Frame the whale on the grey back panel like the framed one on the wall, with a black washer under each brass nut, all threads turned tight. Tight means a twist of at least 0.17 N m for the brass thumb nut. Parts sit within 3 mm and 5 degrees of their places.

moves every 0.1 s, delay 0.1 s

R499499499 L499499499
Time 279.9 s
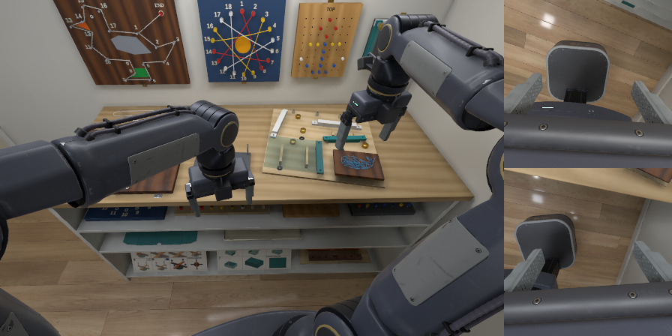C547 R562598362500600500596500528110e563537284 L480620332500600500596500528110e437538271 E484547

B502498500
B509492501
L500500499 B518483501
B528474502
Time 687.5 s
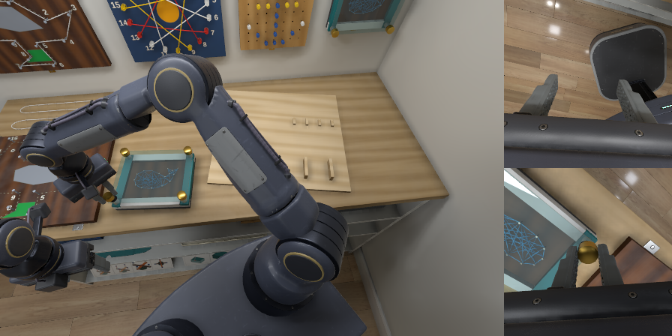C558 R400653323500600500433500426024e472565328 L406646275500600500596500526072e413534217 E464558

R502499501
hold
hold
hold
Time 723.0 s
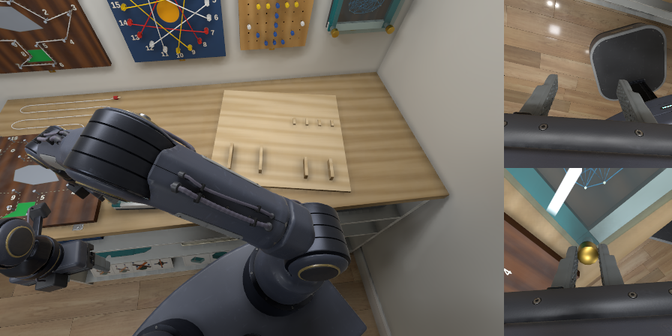C558 R399658325500600500583500444024e459561293 L406646275500600500596500526072e413534217 E464558

R501499500500503500500
R501499500500503500500
hold
hold
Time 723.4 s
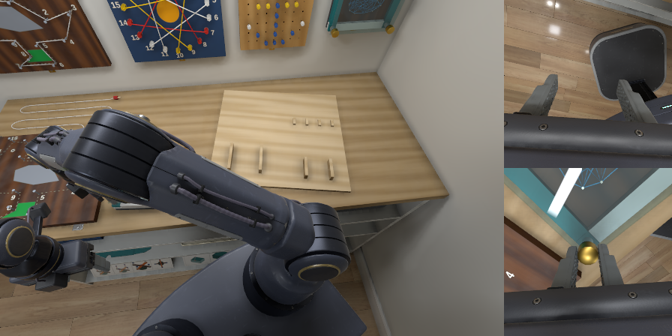C558 R399658325500600500580499441024e459561293 L406646275500600500596500526072e413534217 E464558

R501499500500513501500
R501499500500523500500
R501499500500521500500
R501500499501513500500
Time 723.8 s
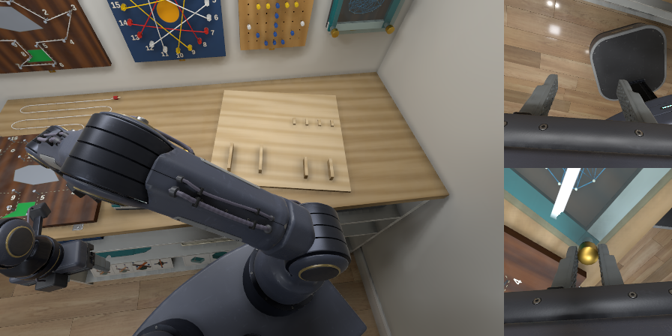C558 R399658325500600500567499426024e458561291 L406646275500600500596500526072e413534217 E464558

hold
hold
R502499500
hold
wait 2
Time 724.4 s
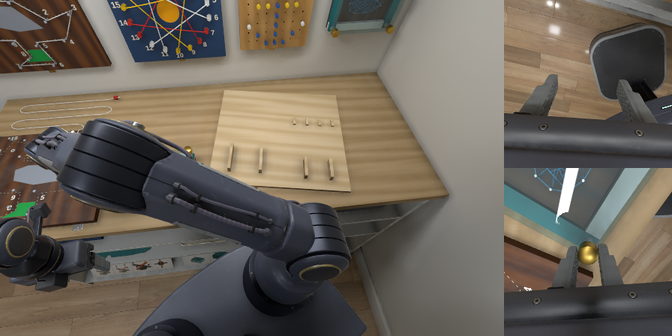C558 R399658325500600501562500422024e458561290 L406646275500600500596500526072e413534217 E464558

R502499500499500500520
hold
hold
hold
hold
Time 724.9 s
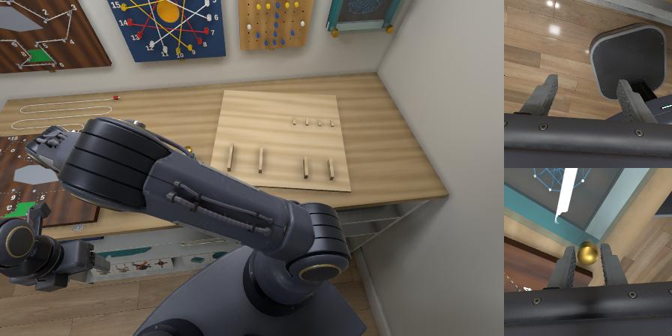C558 R399658325500600500562500422044e458561291 L406646275500600500596500526072e413534217 E464558

hold
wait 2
R501496499e499501496
R501490499
R506482501
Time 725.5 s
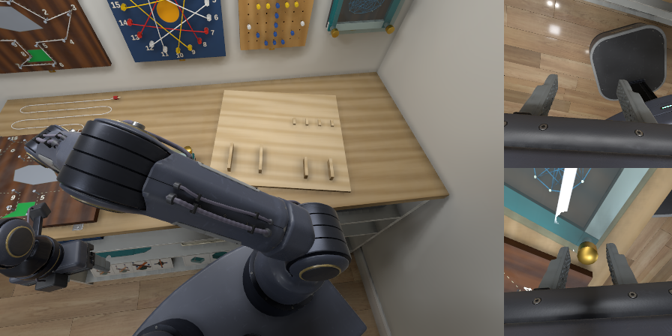C558 R399656325500600500562499421044e458561289 L406646275500600500596500526072e413534217 E464558

R516475503
R531476506
R545482509
R554490510
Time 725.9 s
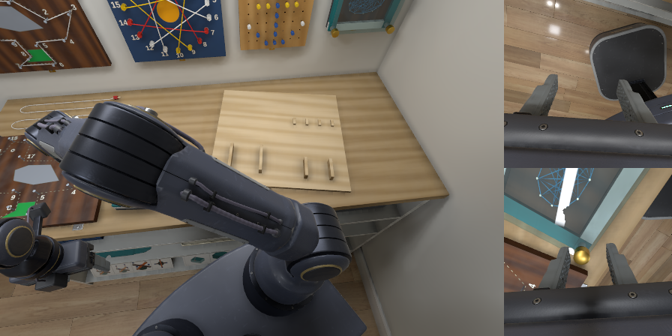C558 R410648327500600500562500421044e467551289 L406646275500600500596500526072e413534217 E464558

R557492510
R557492511
R558492511
R557492511
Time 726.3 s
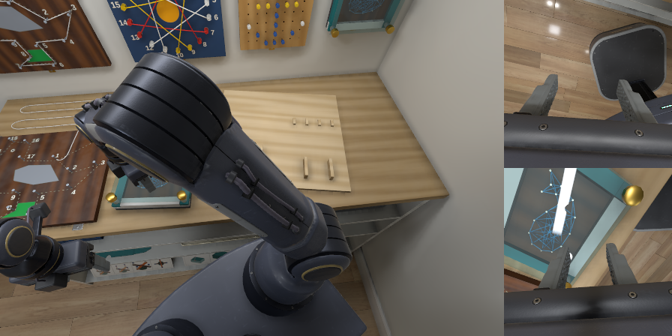C558 R433645332500600499562500421044e482540291 L406646275500600500596500526072e413534217 E464558

R557492511
R556492511
R556492511
R556492511
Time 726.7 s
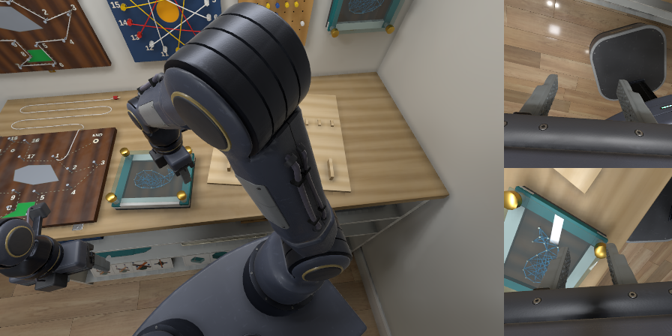C558 R456642336500600499562500422044e498533293 L406645275500600500596500526072e413534217 E464558

R558492511
R556493510
R551493510
R539494508
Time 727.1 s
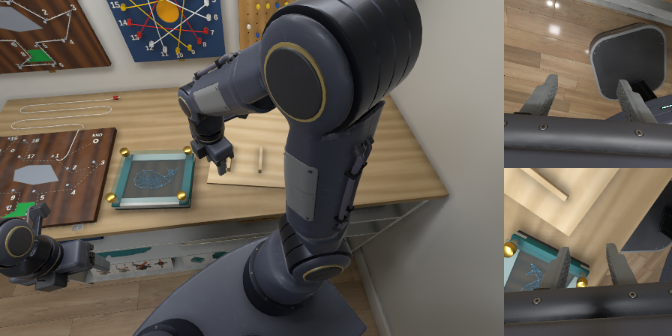C558 R478639341499600499562500422044e517529295 L406645275500600500596500526072e412534217 E464558

R527496505
R515497502501501499500
R507498501
hold
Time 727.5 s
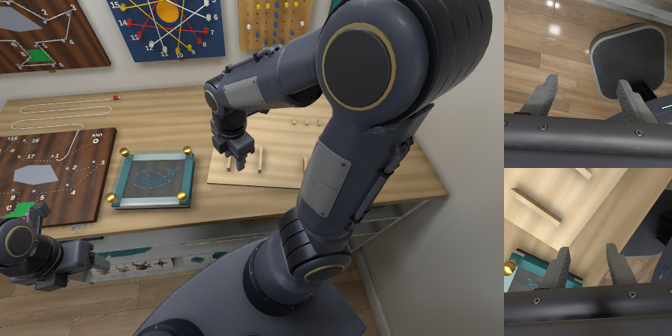C558 R486638342500600500561500421044e524529296 L406645275500600500596500526072e412534217 E464558

R500500499500500500500
R500499499
hold
hold
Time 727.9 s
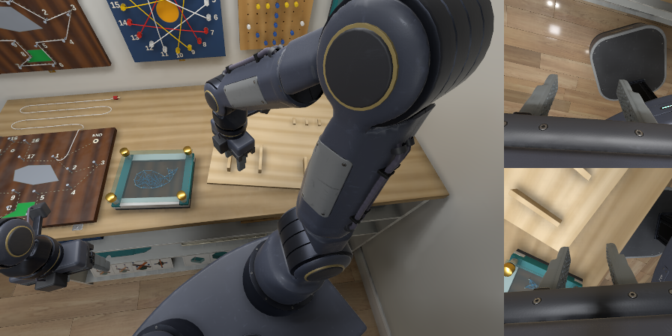C558 R486638342500600500561500421044e524529296 L406645275500600500596500526072e412534217 E464558

hold
hold
hold
hold
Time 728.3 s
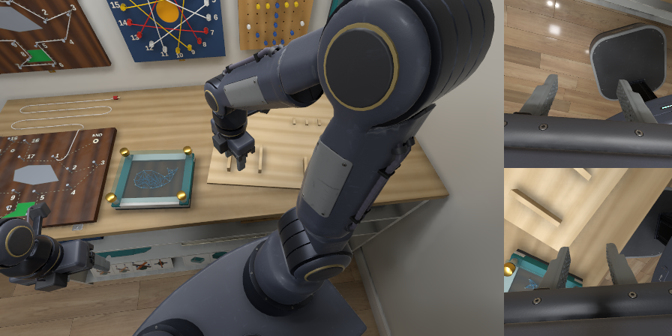C558 R486638342500600500561500421044e524529296 L406645275500600500596500526072e412534217 E464558

done
